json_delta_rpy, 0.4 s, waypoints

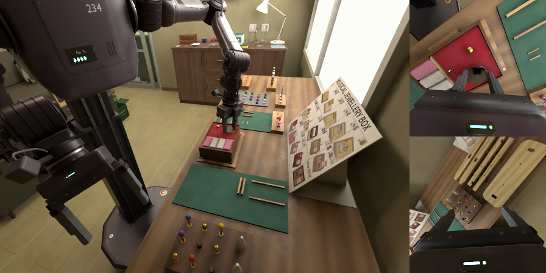R 439 -181 230, 56 7 -82, -36 -88 -32, 110. L 311 377 73, 0 1 -100, 20 98 1, 46. Base. Camera 709 -211 550, -55 59 -59, 75 65 -5

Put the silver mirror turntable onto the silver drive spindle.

{"right": {"position": {"x": 0.2, "y": 0.1, "z": 0.0}}, "left": {"position": {"x": 0.3, "y": -0.1, "z": -1.2}, "rotation": {"roll": -0.1, "pitch": -0.1, "yaw": 0.0}, "grip": 0.55}}
